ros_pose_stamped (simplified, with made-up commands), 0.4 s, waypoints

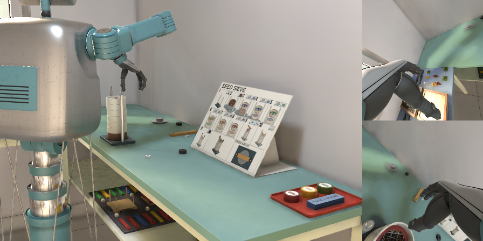R 463 -168 1002, -1 0 -100, 72 -69 0, 71, tips 15 5 125, 24 90 125, 6 92 125. L 410 400 1099, 0 0 -100, -100 0 0, 96, tips 15 12 123, 24 -106 124, 7 -106 125. Base. Camera -1346 -927 1273, 94 27 -21, 28 -96 0
right_pose: {position: {x: 0.4629, y: -0.1682, z: 1.0023}, orientation: {x: 0.919, y: 0.394, z: -0.004, w: 0.001}}
right_gripper: {position: 0.0710}
right_thumb: {thumb_x: 0.0150, thumb_y: 0.0047, thumb_z: 0.1247}
right_index: {index_x: 0.0236, index_y: 0.0896, index_z: 0.1255}
right_middle: {middle_x: 0.0062, middle_y: 0.0917, middle_z: 0.1254}
left_pose: {position: {x: 0.4101, y: 0.3995, z: 1.0990}, orientation: {x: -0.707, y: 0.708, z: 0.000, w: 0.001}}
left_gripper: {position: 0.0960}
left_thumb: {thumb_x: 0.0149, thumb_y: 0.0119, thumb_z: 0.1228}
left_index: {index_x: 0.0239, index_y: -0.1060, index_z: 0.1240}
left_middle: {middle_x: 0.0066, middle_y: -0.1059, middle_z: 0.1251}
base: {forward: 0.0000, left: 0.0000, turn_left: 0.000}

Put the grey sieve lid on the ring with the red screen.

right_pose: {position: {x: 0.5274, y: -0.2298, z: 0.9467}, orientation: {x: 0.908, y: 0.419, z: -0.001, w: 0.000}}
right_gripper: {position: 0.0657}
right_thumb: {thumb_x: 0.0150, thumb_y: 0.0071, thumb_z: 0.1247}
right_index: {index_x: 0.0236, index_y: 0.0881, index_z: 0.1255}
right_middle: {middle_x: 0.0062, middle_y: 0.0884, middle_z: 0.1252}
left_pose: {position: {x: 0.4104, y: 0.3997, z: 1.0991}, orientation: {x: -0.707, y: 0.708, z: 0.000, w: 0.001}}
left_index: {index_x: 0.0238, index_y: -0.1060, index_z: 0.1240}
left_middle: {middle_x: 0.0067, middle_y: -0.1060, middle_z: 0.1251}
